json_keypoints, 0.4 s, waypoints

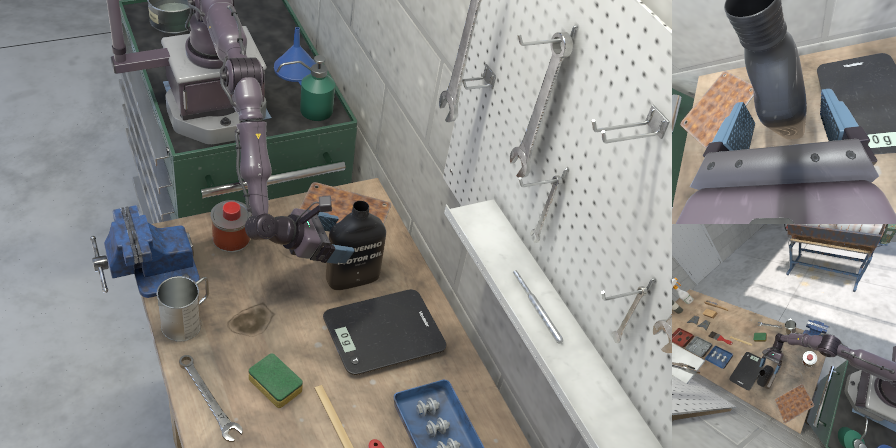R 539 114 143, 1 89 -45, 100 -1 0, 82. Camera 1670 -395 1460, -64 28 -72, 34 94 7
{"arm": {"points": [538.2, 7.1, 196.8, 487.8, 114.5, 142.5, 590.2, 113.8, 142.6]}}

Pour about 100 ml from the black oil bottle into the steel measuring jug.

{"arm": {"points": [538.5, 32.7, 183.6, 488.3, 140.1, 129.3, 590.8, 139.2, 129.4]}}
